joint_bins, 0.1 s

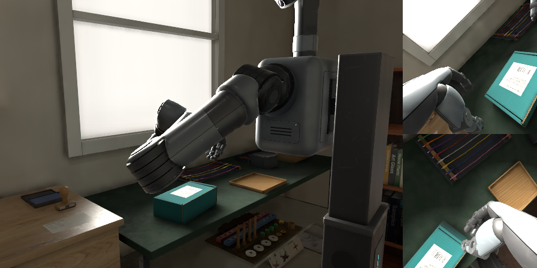R joints 46 67 -50 93 -93 81 -66, 523 -179 991, -9 72 -69, 9 -68 -73, 16, tips 17 31 123, 25 63 125, 6 63 125, -13 40 66. L joints 18 58 -38 137 30 -76 49, 483 145 1011, 0 1 -100, -96 27 0, 62, tips 16 -8 124, 27 -86 125, 6 -86 125, -13 -40 67. Torso joints 739. Base. Camera -291 869 1296, 63 -76 -16, -77 -63 0

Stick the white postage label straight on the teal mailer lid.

done
